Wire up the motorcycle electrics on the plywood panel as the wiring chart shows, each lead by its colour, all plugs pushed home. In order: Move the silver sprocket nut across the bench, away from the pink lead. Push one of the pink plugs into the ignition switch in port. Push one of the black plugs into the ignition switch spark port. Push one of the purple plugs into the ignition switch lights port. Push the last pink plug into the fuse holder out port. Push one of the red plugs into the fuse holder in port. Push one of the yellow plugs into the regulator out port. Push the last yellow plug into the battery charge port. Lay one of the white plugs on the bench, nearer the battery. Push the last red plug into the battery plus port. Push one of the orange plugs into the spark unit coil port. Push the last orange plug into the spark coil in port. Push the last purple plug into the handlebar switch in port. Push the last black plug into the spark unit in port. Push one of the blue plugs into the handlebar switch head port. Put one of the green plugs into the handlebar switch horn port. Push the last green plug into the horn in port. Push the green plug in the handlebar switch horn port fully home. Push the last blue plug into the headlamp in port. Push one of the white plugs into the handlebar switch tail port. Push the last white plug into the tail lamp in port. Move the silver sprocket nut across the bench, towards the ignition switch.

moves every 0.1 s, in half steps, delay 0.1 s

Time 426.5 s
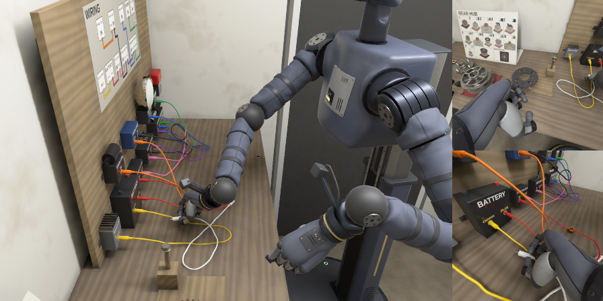C531 R469693461451586482474505596000t517539605i518561607m507545563r490542556l478542551e524632517 L536652390486584552584483551010t518471607i517435608m507457574r490460566l479461559e635643385

R512452499499500497500t502509496i502490496r500501500
R529444500494496484500e476484533
R551446499488490473500e472486547
R563450502485486469500t502511494e471482550
R570460505486486467500e478488549
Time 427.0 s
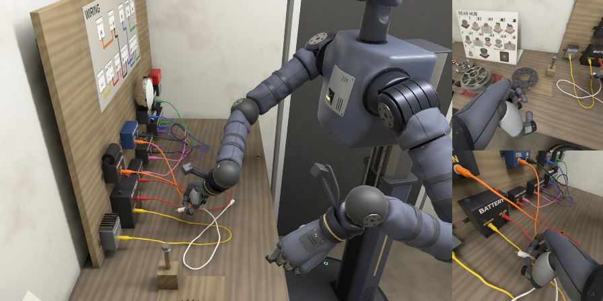C531 R478681460464590475471515594000t518539605i519560608m507545563r490543556l478542551e517628527 L536652390486584552584483551010t518471607i517435608m507457574r490460566l479461559e635643385

R576470512487486466500e489502548
R583476520487484466500e499516552
R590484529488482468500e505524557
R591492541490482469500e507524562
R587498555491484472500e500510572
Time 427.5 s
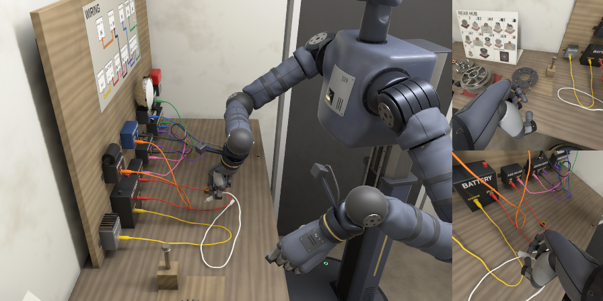C531 R501674465497592461464535587000t518539605i518560608m507545563r490543556l478542551e517632542 L536652390486584552584483551010t518471607i517435608m507457574r490460566l479461559e635643385

R579500568491486476500e502504584
R561498584495490482500e510506594
R544498598498492486500e518504602
R527498606498494490500e523496609
R513496607e527486611
